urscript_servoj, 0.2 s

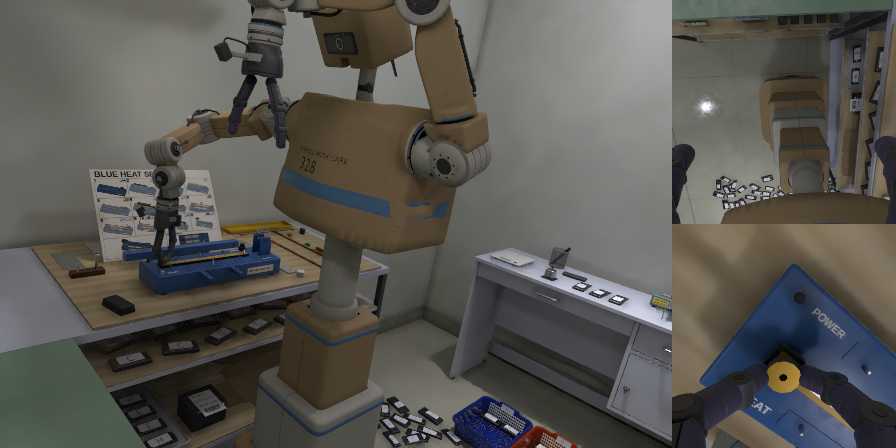R joints 43 75 -66 111 -73 -18 -97, 255 -449 96, 0 0 -100, -79 -61 0, 17, tips 0 -17 146, 0 16 146. L joints 158 -8 -130 81 -48 74 -87, 342 60 524, 0 0 -100, 0 -100 0, 126, tips 0 75 146, 0 -74 147. Torso joints 656. Base. Camera 821 755 600, -69 -67 -25, -72 68 15
servoj([0.7524, 1.3129, -1.1578, 1.9379, -1.2682, -0.3149, -1.6972]) # right
rq_move(221) # right
set_thumb([0.000, -0.017, 0.146]) # right
set_index([0.000, 0.016, 0.146]) # right
servoj([2.7659, -0.1342, -2.2643, 1.4166, -0.8308, 1.2907, -1.5149]) # left
rq_move(0) # left
set_thumb([0.000, 0.075, 0.146]) # left
set_index([0.000, -0.074, 0.147]) # left
set_torso([0.656])
set_base([0.000, 0.000, 0.0000])

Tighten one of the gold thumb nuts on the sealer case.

servoj([0.7246, 1.3163, -1.1259, 1.9402, -1.2727, -0.3154, -1.2048]) # right
rq_move(251) # right
set_thumb([0.000, 0.001, 0.137]) # right
set_index([0.000, -0.012, 0.133]) # right
servoj([2.7663, -0.1353, -2.2634, 1.4161, -0.8311, 1.2911, -1.5140]) # left
